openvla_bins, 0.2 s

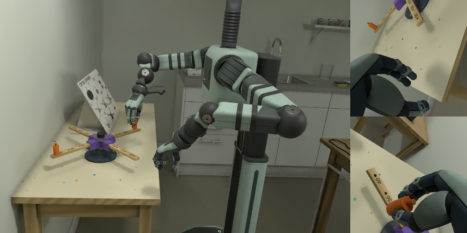R -167 21 1293, -8 94 32, -41 26 -87, 14, tips 13 27 104, 21 54 105, 6 53 105, -8 36 47. L -28 175 1075, -6 95 31, 92 17 -36, 34, tips 12 -16 104, 20 -63 106, 5 -63 105, -8 -34 56. Base. Camera 620, 7 -95 -31

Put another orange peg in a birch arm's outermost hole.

133 143 94 130 110 121 0 128 128 128 128 128 128 128 128 128 128 128 128 128 128 128 128 128 128 111 128 128 128 128 128 128 128 128 128 128 128 128 128 128 128
